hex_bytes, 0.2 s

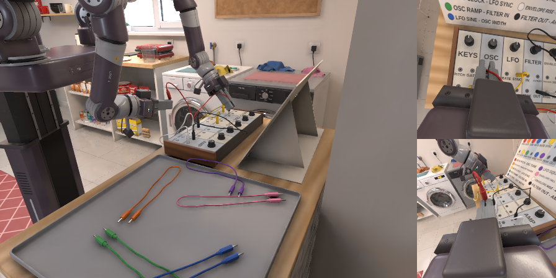R -141 263 852, 68 20 71, 72 1 -69, 2. L 77 333 1033, 54 76 -37, -57 0 -82, 10. Base. Camera 1286, -1 42 91, 100 3 0

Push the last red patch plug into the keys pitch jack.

800800800800800800FFF7BA80484F800800800FEA800800800
